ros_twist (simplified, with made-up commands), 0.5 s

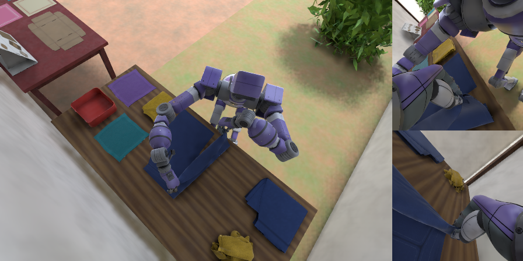R 722 -188 89, 29 1 -96, 52 84 17, 1, tips 15 35 125, 21 50 126, 8 51 127, -12 47 122. L 335 -8 179, 14 14 -98, 31 94 17, 0, tips 14 -44 124, 20 -58 125, 3 -57 125, -13 -53 122. Base. Camera 892 -66 1196, -44 -9 -89, -32 95 6

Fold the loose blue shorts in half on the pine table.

right_twist: {linear: {x: 0.000, y: 0.000, z: 0.000}, angular: {x: 0.00, y: 0.00, z: 0.00}}
right_gripper: {position: 0.000}
right_thumb: {thumb_x: 0.000, thumb_y: 0.000, thumb_z: 0.000}
right_index: {index_x: 0.000, index_y: 0.000, index_z: 0.000}
right_middle: {middle_x: 0.000, middle_y: 0.000, middle_z: 0.000}
right_ring: {ring_x: 0.000, ring_y: 0.000, ring_z: 0.000}
left_twist: {linear: {x: 0.000, y: 0.000, z: 0.000}, angular: {x: 0.00, y: 0.00, z: 0.00}}
left_gripper: {position: 0.000}
left_thumb: {thumb_x: 0.000, thumb_y: 0.000, thumb_z: 0.000}
left_index: {index_x: 0.000, index_y: 0.000, index_z: 0.000}
left_middle: {middle_x: 0.000, middle_y: 0.000, middle_z: 0.000}
left_ring: {ring_x: 0.000, ring_y: 0.000, ring_z: 0.000}
cmd_vel: {linear: {x: -0.060, y: -0.168}, angular: {z: 0.088}}
